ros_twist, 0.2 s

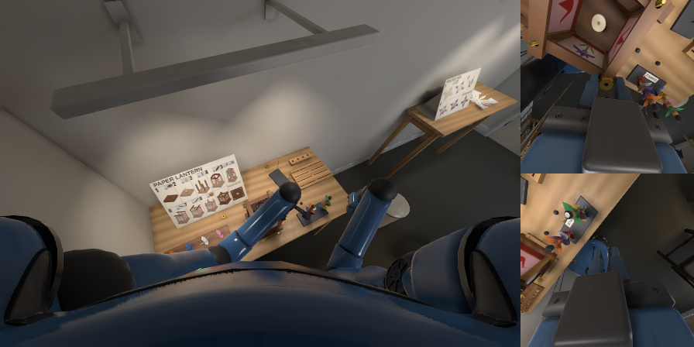R 369 -392 257, 9 -6 -99, -22 -98 3, 18. L 361 -99 211, 0 1 -100, 71 -70 0, 33. Base. Camera 100 0 965, 54 0 -84, 0 -100 0

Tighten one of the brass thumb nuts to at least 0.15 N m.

right_twist: {linear: {x: 0.000, y: 0.000, z: 0.000}, angular: {x: 0.00, y: 0.00, z: 0.00}}
right_gripper: {position: 0.018}
left_twist: {linear: {x: 0.000, y: 0.000, z: 0.000}, angular: {x: 0.00, y: 0.00, z: 0.03}}
left_gripper: {position: 0.000}
cmd_vel: {linear: {x: 0.000, y: 0.000}, angular: {z: 0.00}}
